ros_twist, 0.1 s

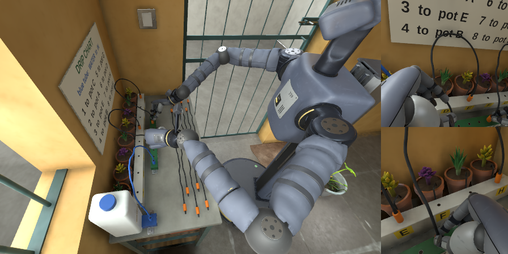R 705 -47 63, 27 58 -77, 91 -42 0, 0, tips 15 38 125, 17 53 126, 7 44 66, -10 42 59, -21 41 53. L 627 146 196, 27 -71 -65, -93 -35 0, 9, tips 15 -30 125, 15 -65 126, 6 -44 75, -10 -40 66, -21 -39 60. Base. Camera 444 585 751, 5 -66 -75, -99 -14 6

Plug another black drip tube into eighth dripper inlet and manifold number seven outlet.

right_twist: {linear: {x: 0.000, y: 0.000, z: 0.000}, angular: {x: 0.00, y: 0.00, z: 0.00}}
right_gripper: {position: 0.000}
right_thumb: {thumb_x: 0.000, thumb_y: 0.016, thumb_z: 0.001}
right_index: {index_x: 0.006, index_y: -0.010, index_z: 0.001}
right_middle: {middle_x: 0.000, middle_y: 0.000, middle_z: 0.000}
right_ring: {ring_x: 0.003, ring_y: -0.001, ring_z: 0.011}
right_little: {little_x: -0.005, little_y: -0.009, little_z: 0.008}
left_twist: {linear: {x: 0.000, y: 0.000, z: 0.000}, angular: {x: 0.00, y: 0.00, z: 0.00}}
left_gripper: {position: 0.010}
left_thumb: {thumb_x: 0.000, thumb_y: 0.000, thumb_z: 0.000}
left_index: {index_x: 0.000, index_y: 0.000, index_z: 0.000}
left_middle: {middle_x: 0.000, middle_y: 0.000, middle_z: 0.000}
left_ring: {ring_x: 0.000, ring_y: 0.000, ring_z: 0.000}
left_little: {little_x: 0.000, little_y: 0.000, little_z: 0.000}
cmd_vel: {linear: {x: 0.000, y: 0.000}, angular: {z: 0.00}}
